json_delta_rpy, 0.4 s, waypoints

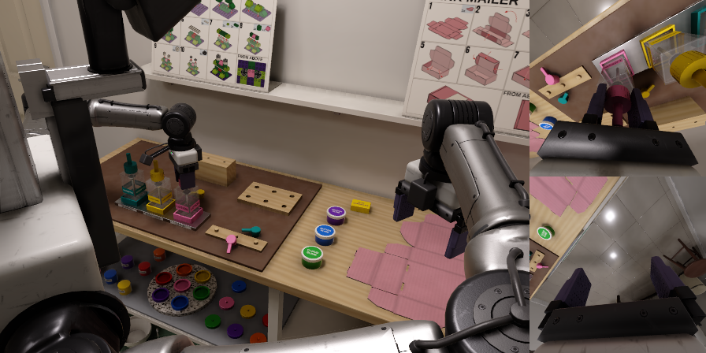R 560 -187 327, 0 0 -100, 0 -100 0, 94. L 379 440 141, 0 0 -100, 6 100 0, 35. Base. Camera 70 -513 728, 44 74 -51, 87 -50 1

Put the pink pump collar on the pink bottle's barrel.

{"right": {"position": {"x": 0.0, "y": -0.1, "z": 0.1}}, "left": {"position": {"x": 0.2, "y": 0.1, "z": -0.8}, "rotation": {"roll": 0.0, "pitch": 0.0, "yaw": -11.5}, "grip": 0.50}, "base": {"forward": 0.0, "left": 0.1, "turn_left": 0.0}}
